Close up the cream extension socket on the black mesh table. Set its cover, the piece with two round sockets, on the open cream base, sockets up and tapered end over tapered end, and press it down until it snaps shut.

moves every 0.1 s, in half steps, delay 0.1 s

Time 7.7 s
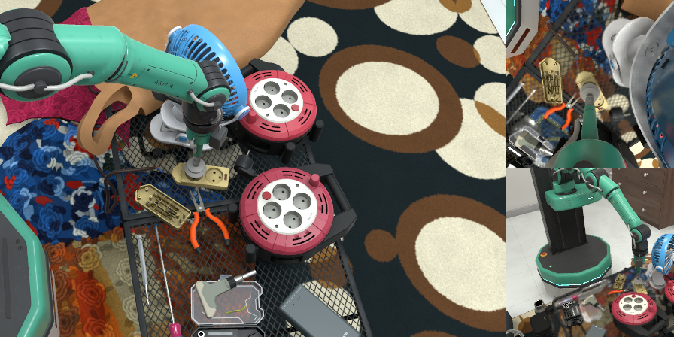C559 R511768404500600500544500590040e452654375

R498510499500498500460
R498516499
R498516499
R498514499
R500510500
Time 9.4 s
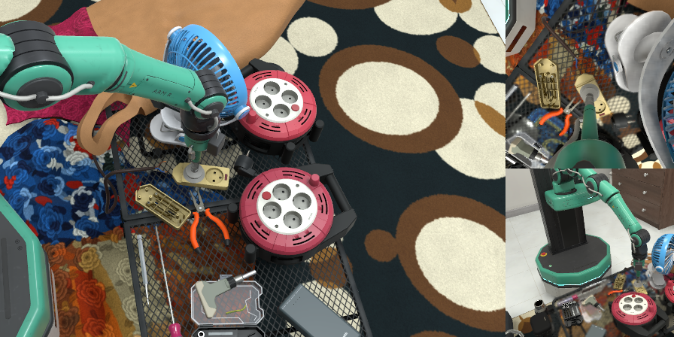C559 R510774404500600500544500590000e453660375

R494454490500508500500
R483446478500518500500
R472460465500528500500
R462484454499534502500
R459498451499536502500
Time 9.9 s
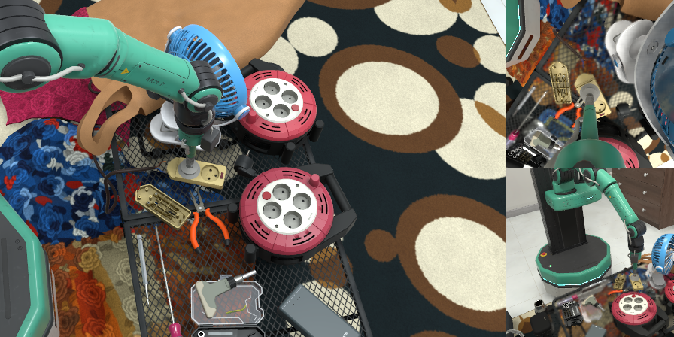C559 R506764400500600501554499584000e451646373

R461500452498538499500
R462500454498536499500
R465500461499530502500
R476500470499522502500
R485502482497514501500
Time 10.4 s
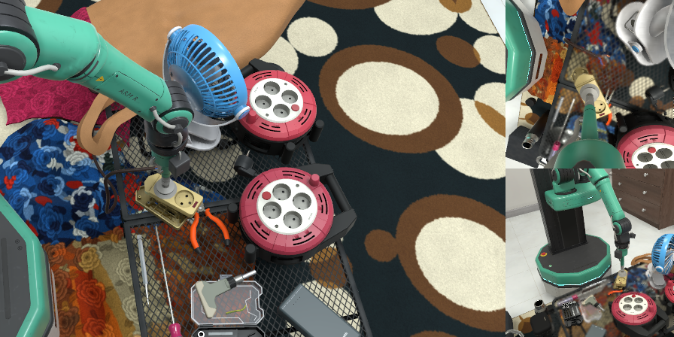C559 R496764388500600500578500563000e447637367

R495504492498506499500
R499506497500502500500
hold
hold
R502502501
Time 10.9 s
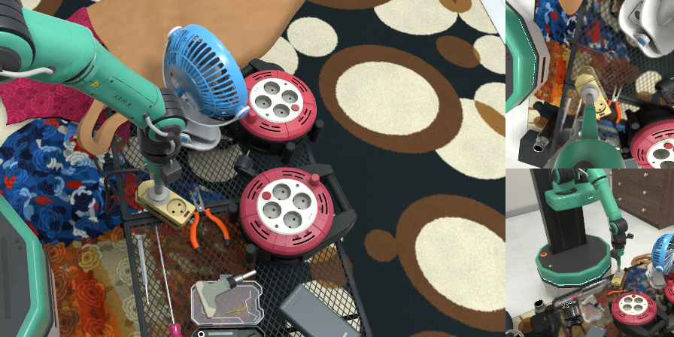C559 R494764385500600500582500557000e447636366

hold
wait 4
R503502499
hold
hold
R502500501
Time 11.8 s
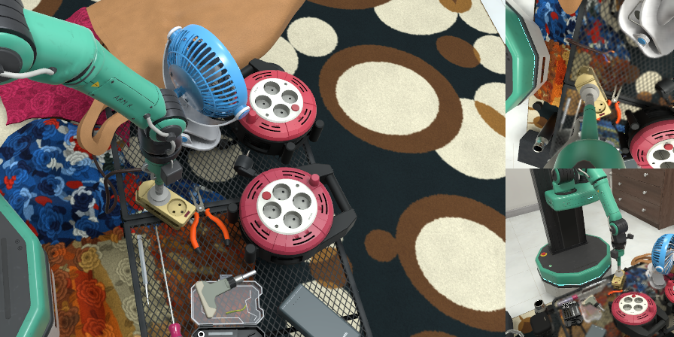C559 R494765386500600500582500557000e447636366

hold
R502502501
R497506505
R492512509
R491520511501502498500
R494524510
R497520505
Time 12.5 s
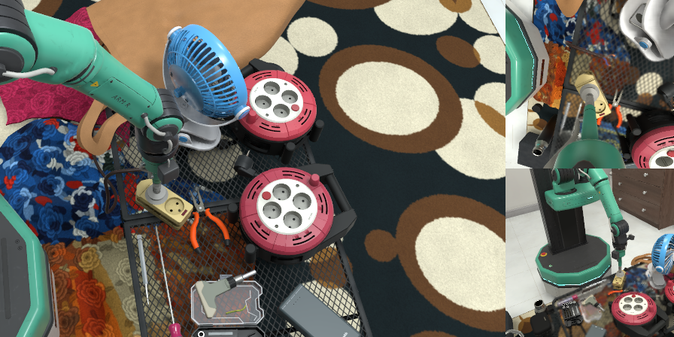C559 R493767387500600500582500557000e447638367

R499512502
R500508500
R501508498
R501510498
R500512500
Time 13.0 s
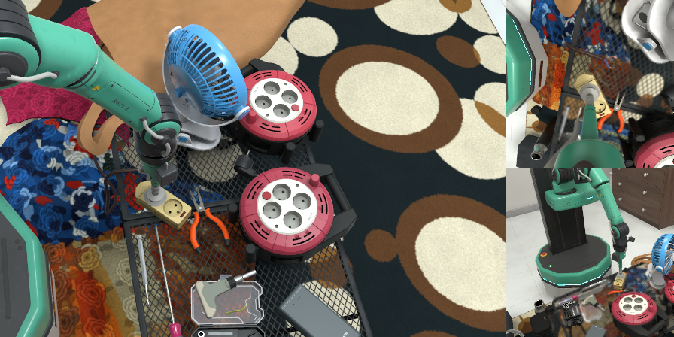C559 R492771388500600500582500557000e447640368

R498516499
R497522498500500500500
R495526497
R493530496
R493530496
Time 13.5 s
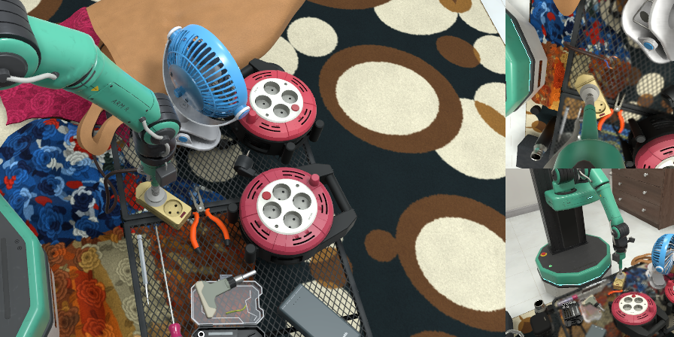C559 R492771388501600500582499557000e447641368

R493530496
R495524497
R497516498
R499508497
R501502498
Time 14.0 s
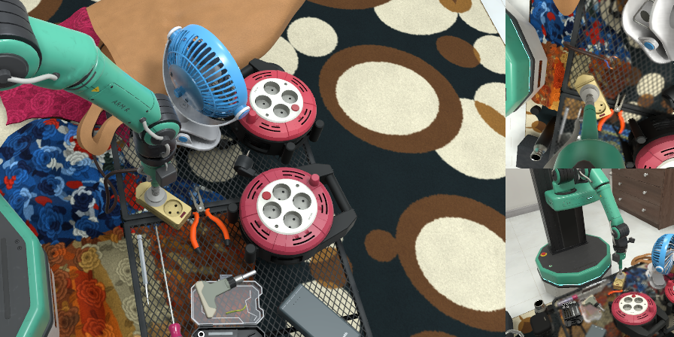C559 R492772388501600500582500557000e447642368

R501494498
R501490498
R502488501
hold
R500498500
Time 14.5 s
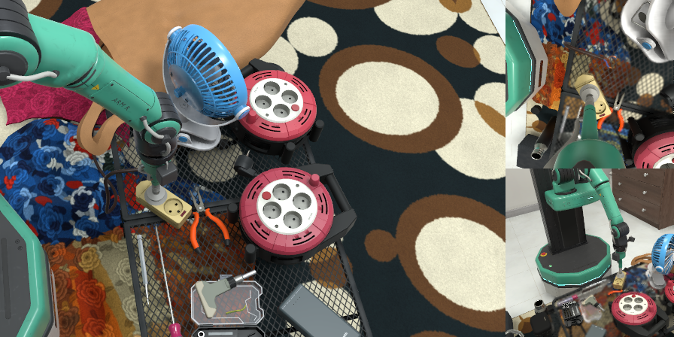C559 R492770388500600500582500557000e447640368

hold
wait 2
R502506501
R502510501
R501512498
R501508498
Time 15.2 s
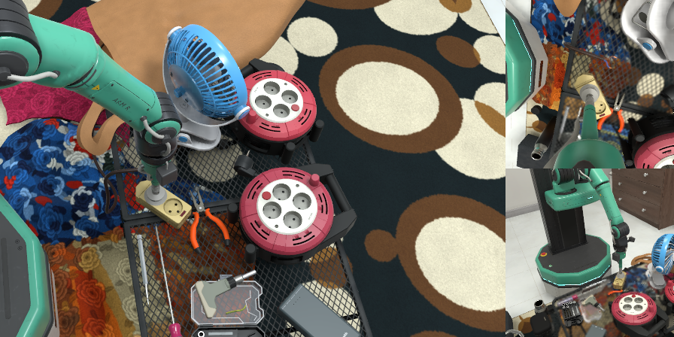C559 R492771388500600500582500557000e447641368

hold
R502504501500500500530
hold
hold
R500502500
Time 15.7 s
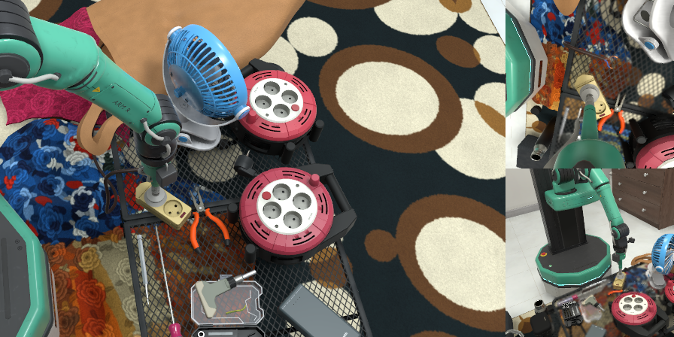C559 R492772388500600500583500556040e447641368

hold
R498488499
R498476499
R491458495505500491500
R483448490508500482500
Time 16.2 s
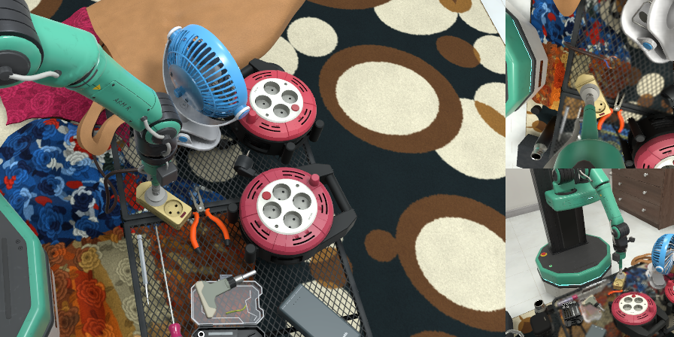C559 R492770388500600500582500557040e447639368

R477444489511500474500
R475448488512500472500e442438475
R475452488513500473500
R475456488514500471500
R473458487513500470500
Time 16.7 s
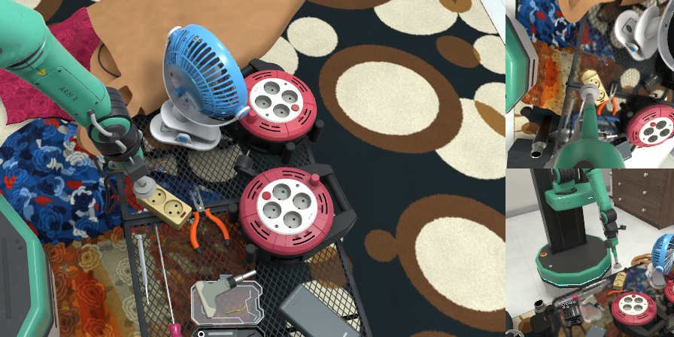C559 R487758386520598508580479556040e434622362

R473458487513500470500
R477462489513500473500
R478468490511500477500
R483478493507500483500
R491486495504500489500
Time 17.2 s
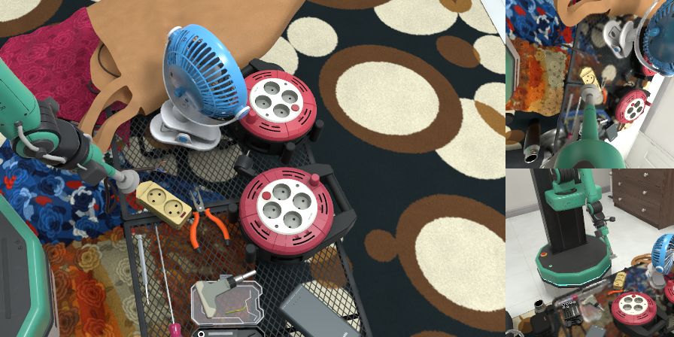C559 R480746383546586521570450551040e422614357

hold
hold
hold
hold
hold
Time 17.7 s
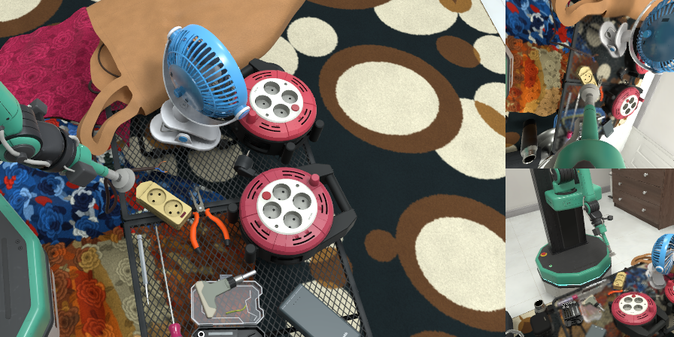C559 R479745382550584522568446550040e420613356

hold
hold
hold
hold
hold
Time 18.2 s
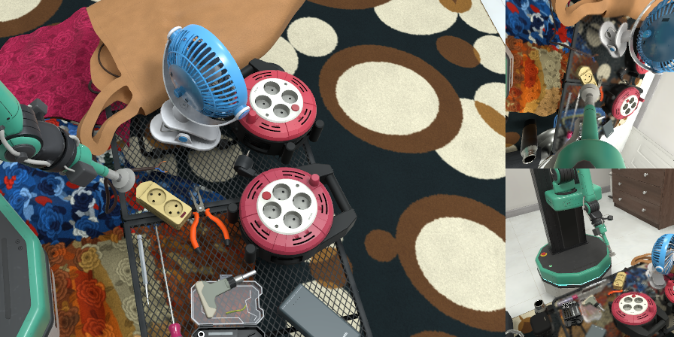C559 R479745382550584522568446550040e420613356

done
